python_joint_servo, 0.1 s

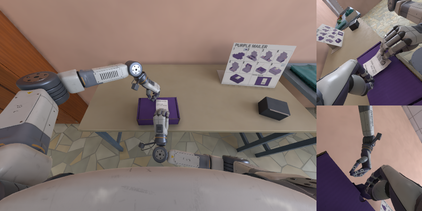R joints 16 20 -80 106 -86 -83 78, 449 -15 885, 92 -20 -35, 39 19 90, 0, tips 15 41 124, 20 53 125, 4 51 126, -12 47 121, -27 50 110. L joints 80 29 -93 85 104 -57 -39, 537 36 891, -6 10 -99, -2 99 10, 0, tips 14 -39 124, 22 -48 125, 4 -49 125, -12 -51 121, -28 -53 110. Torso joints 700. Base. Head 0 54. Camera 123 0 1402, 58 0 -81, 0 -100 0
right.servo_j([0.283, 0.351, -1.397, 1.847, -1.504, -1.448, 1.367])
right.gripper.move(0.000)
right.move_thumb(0.015, 0.041, 0.124)
right.move_index(0.020, 0.053, 0.125)
right.move_middle(0.004, 0.051, 0.126)
right.move_ring(-0.012, 0.047, 0.121)
right.move_little(-0.027, 0.050, 0.110)
left.servo_j([1.397, 0.509, -1.629, 1.486, 1.810, -1.002, -0.678])
left.gripper.move(0.000)
left.move_thumb(0.014, -0.039, 0.124)
left.move_index(0.022, -0.048, 0.125)
left.move_middle(0.004, -0.049, 0.125)
left.move_ring(-0.012, -0.051, 0.121)
left.move_little(-0.028, -0.053, 0.110)
torso.move(0.700)
base.move(0.000, 0.000, 0.000)
head.move(0.000, 0.948)

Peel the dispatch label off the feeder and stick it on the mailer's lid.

right.servo_j([0.285, 0.365, -1.406, 1.862, -1.504, -1.433, 1.373])
right.move_thumb(0.017, 0.048, 0.121)
right.move_index(0.021, 0.048, 0.123)
right.move_middle(0.004, 0.047, 0.123)
left.servo_j([1.407, 0.448, -1.655, 1.463, 1.804, -0.971, -0.641])
left.move_thumb(0.015, -0.043, 0.123)
left.move_index(0.022, -0.050, 0.125)
left.move_middle(0.004, -0.050, 0.125)
torso.move(0.699)
head.move(-0.003, 0.947)
